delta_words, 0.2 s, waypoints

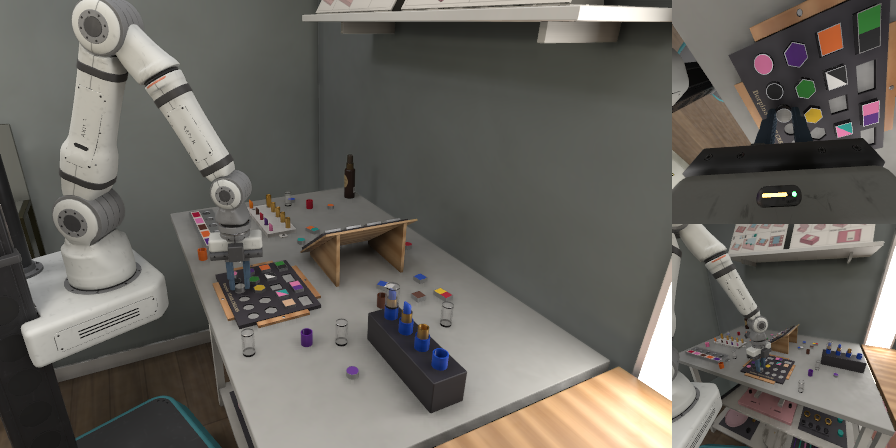R -215 539 895, 0 100 0, 98 0 18, 22. Base. Camera 567, 0 40 92, 100 -1 0

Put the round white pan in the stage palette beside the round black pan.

R left 1 down 5 tipaway 0 close 4 B500500500
